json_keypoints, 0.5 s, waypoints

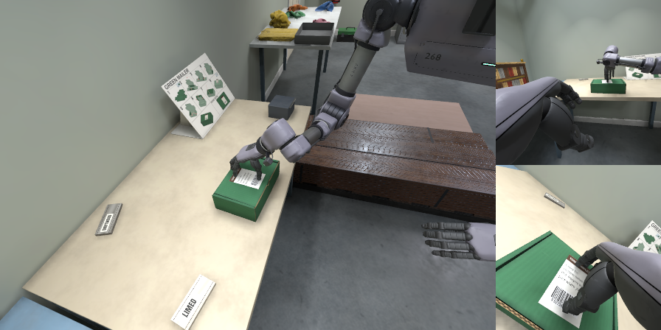R 447 -439 91, 0 -2 -100, 31 -95 2, 77, tips 15 7 126, 25 94 127, 5 105 125, -15 98 122, -38 95 107. L 370 117 144, -17 -65 -75, -68 62 -38, 64, tips 15 -7 125, 24 -86 126, 5 -86 126, -14 -87 122, -36 -87 109. Base. Camera 899 -25 714, -54 -49 -68, -62 78 -7
{"right": {"points": [446.5, -436.5, 210.8, 432.2, -393.0, 89.7, 462.0, -485.2, 91.8], "thumb": [14.8, 7.5, 126.0], "index": [24.7, 93.6, 126.8], "middle": [5.0, 105.0, 125.4], "ring": [-15.4, 98.2, 121.7], "little": [-38.2, 94.9, 106.8]}, "left": {"points": [389.8, 194.4, 233.3, 341.2, 143.1, 127.8, 398.3, 91.0, 160.0], "thumb": [15.0, -7.5, 124.9], "index": [24.1, -86.1, 125.7], "middle": [5.0, -86.3, 125.6], "ring": [-14.3, -86.7, 121.6], "little": [-36.5, -87.0, 109.2]}, "base": [0.0, 0.0, 0.000]}

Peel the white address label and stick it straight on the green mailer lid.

{"right": {"points": [445.9, -436.0, 208.3, 432.0, -394.4, 87.7, 460.1, -481.4, 89.1], "thumb": [15.3, 5.9, 125.9], "index": [24.8, 92.9, 126.5], "middle": [5.0, 95.5, 125.6], "ring": [-15.3, 98.4, 121.7], "little": [-38.6, 96.6, 106.4]}, "left": {"points": [389.5, 195.0, 233.3, 340.7, 143.7, 127.7, 397.9, 91.6, 159.9], "thumb": [15.2, -7.8, 124.9], "index": [23.7, -86.3, 125.7], "middle": [5.0, -85.9, 125.6], "ring": [-14.2, -86.5, 121.6], "little": [-36.6, -87.0, 109.2]}, "base": [0.1, 0.0, 0.000]}
